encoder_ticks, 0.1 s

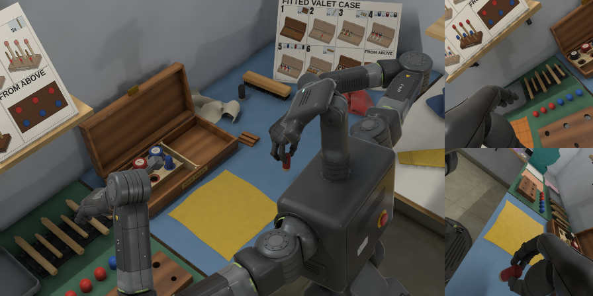R joints 80 89 -74 138 107 -57 -30, 292 -228 110, 1 0 -100, 27 96 0, 17, tips 15 29 124, 25 60 125, 6 61 125, -10 42 57, -22 41 52. L joints 86 71 -23 112 84 -115 32, 379 387 357, 0 0 -100, -100 0 0, 96, tips 15 12 123, 21 -106 124, 4 -106 125, -13 -107 122, -28 -104 102. Torso joints 230. Base. Camera -424 986 1496, 45 -57 -69, -81 -58 -5
2954,3055,1206,3620,3264,1401,1707,17,15,29,124,25,60,125,6,61,125,-10,42,57,-22,41,52,3027,2850,1785,3324,3009,736,2411,96,15,12,123,21,-106,124,4,-106,125,-13,-107,122,-28,-104,102,230,0,0,2048

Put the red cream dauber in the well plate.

2974,2994,1229,3591,3242,1376,1791,2,16,40,121,23,54,123,6,56,123,-11,42,56,-21,41,52,3027,2850,1785,3324,3009,736,2411,96,15,12,123,21,-106,124,4,-106,125,-13,-107,122,-28,-104,102,230,0,0,2048
